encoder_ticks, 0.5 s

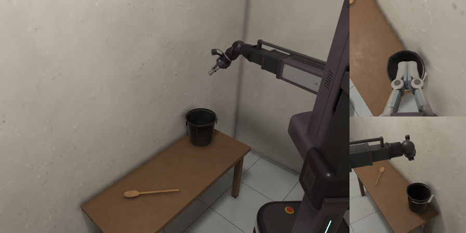R joints -34 74 68 39 -65 94, 574 483 527, 3 71 -70, 93 23 28, 0. Torso joints 613. Camera -810 659 1188, 83 2 -56, -1 -100 -4
1666,74,68,2496,1308,3119,0,613

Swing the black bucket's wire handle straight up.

1792,92,86,2683,1390,3233,0,613
